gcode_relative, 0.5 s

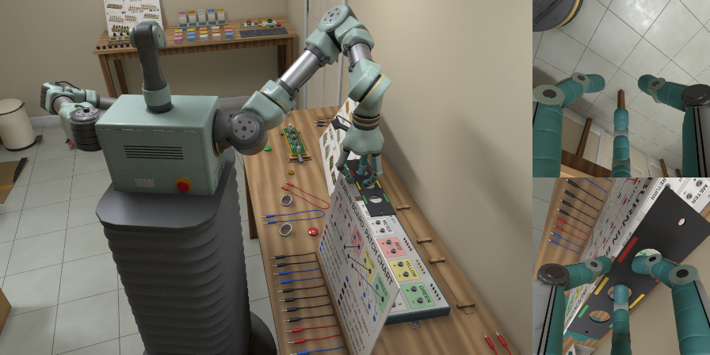R -44 -507 388, 0 1 -100, 26 -96 0, 25, tips 0 -20 146, 17 10 146, -19 11 146. L 456 270 77, 0 0 -100, 2 100 0, 41, tips 0 29 146, 25 -14 146, -25 -14 146. Base. Camera -921 -407 1016, 80 12 -58, 12 -99 -4

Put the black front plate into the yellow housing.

T1 G91 G1 X0.4 Y0.3 Z0.1 A0.0 B0.0 C0.0 S10.1
T2 G91 G1 X0.3 Y0.2 Z-0.2
M100 (base) 87.8 21.5 0.0
